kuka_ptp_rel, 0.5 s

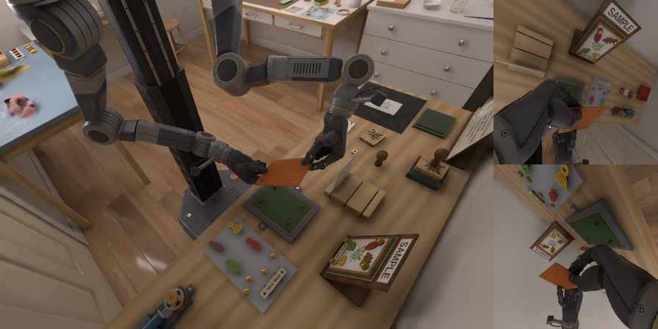R joints -28 -16 -15 80 -122 -37 -57, 427 -32 940, 83 20 52, 52 7 -85, 0, tips 16 41 124, 24 53 126, 8 53 125, -10 41 59, -21 40 54. L joints -38 53 72 72 -11 -104 35, 527 21 1004, -29 -90 -32, -51 -14 85, 0, tips 14 -40 124, 21 -51 125, 6 -52 125, -11 -43 56, -22 -41 51. Torso joints 702. Base. Camera 723 -316 1484, -50 39 -77, 71 70 -11

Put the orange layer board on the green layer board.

R: SET_ring({ring_x -0.9, ring_y 1.7, ring_z -2.9})
R: SET_little({little_x -0.6, little_y 1.7, little_z -3.0})
L: GRIP(9.9)
L: SET_thumb({thumb_x -2.5, thumb_y 30.9, thumb_z 10.5})
L: SET_index({index_x 1.1, index_y -21.7, index_z 6.3})
L: SET_middle({middle_x 0.6, middle_y -16.5, middle_z 4.9})
L: SET_ring({ring_x 0.1, ring_y 0.6, ring_z 1.2})
